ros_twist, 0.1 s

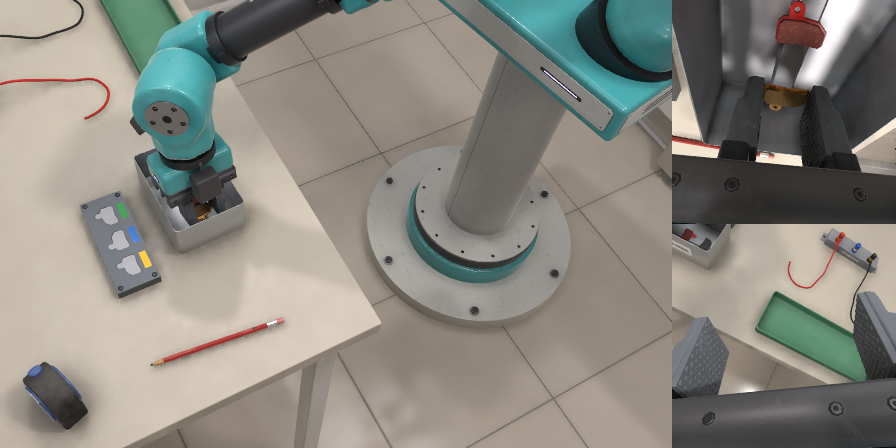R 508 -230 259, 89 6 -45, 29 -85 45, 94. L 758 1 45, 1 19 -98, -100 8 0, 29. Camera 1008 496 873, -39 -38 -84, -78 62 8

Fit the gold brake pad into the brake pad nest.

right_twist: {linear: {x: 0.000, y: 0.000, z: 0.000}, angular: {x: 0.00, y: 0.00, z: 0.00}}
right_gripper: {position: 0.094}
left_twist: {linear: {x: 0.024, y: -0.006, z: 0.133}, angular: {x: -0.01, y: -0.24, z: -0.60}}
left_gripper: {position: 0.026}
